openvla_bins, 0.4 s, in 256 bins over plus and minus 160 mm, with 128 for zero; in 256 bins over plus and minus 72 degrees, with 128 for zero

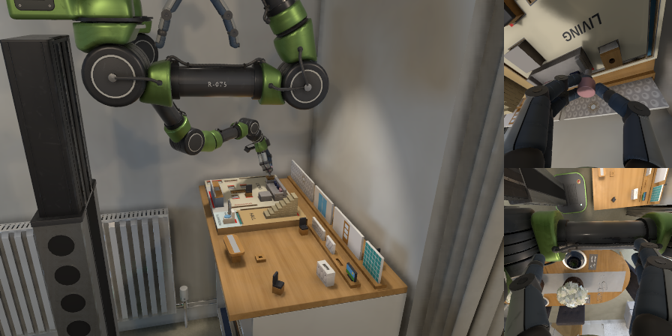R -108 -255 755, -1 93 37, 97 -8 21, 126, tips 0 -75 146, 12 74 147, -12 74 147. L 82 -3 1780, 35 91 23, 30 -35 89, 17, tips 0 17 144, 12 -18 147, -12 -16 146. Base. Camera 1636, 1 -93 -37

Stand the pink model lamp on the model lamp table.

128 128 129 128 128 128 255 128 128 128 128 128 128 128 128 128 130 128 153 128 128 128 5 128 128 128 128 128 128 128 128 128 128 128 128
